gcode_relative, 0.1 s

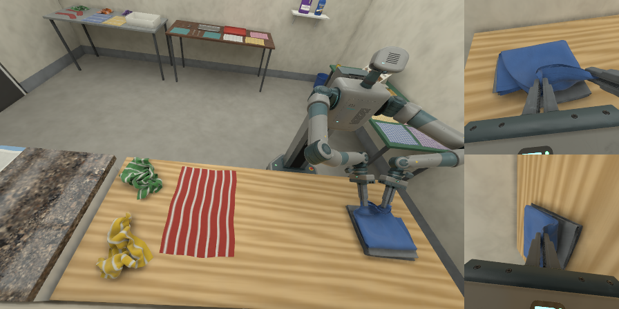R 617 26 909, 81 17 -57, -58 1 -82, 6. L 618 153 907, 74 -18 -65, -14 -98 12, 7. Base. Camera 1051 -793 1752, -63 5 -77, -5 99 11

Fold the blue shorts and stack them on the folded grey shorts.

T1 G91 G1 X4.9 Y0.4 Z13.1 A-0.2 B0.5 C0.0 S5.1
T2 G91 G1 X4.4 Y0.0 Z13.7 A-0.2 B0.6 C0.0 S7.8
